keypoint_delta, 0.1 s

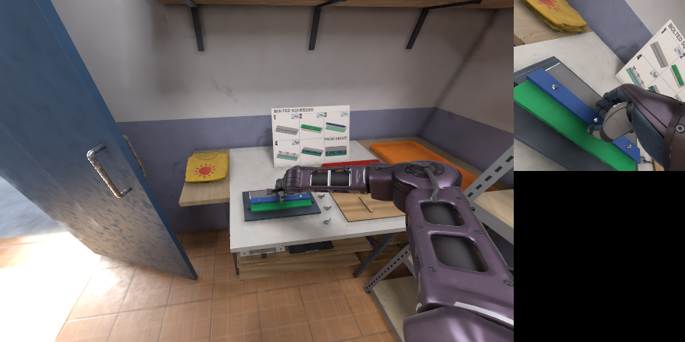R 92 504 468, 0 100 1, -10 -1 99, 21, tips 13 22 105, 20 55 105, 6 56 105, -8 36 47, -18 35 43. Base. Camera 553, 0 62 78, 100 0 0

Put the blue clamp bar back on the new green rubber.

R500500500501500495500500506t500496500i500504500m500504500r500499500l500500500 B500500500
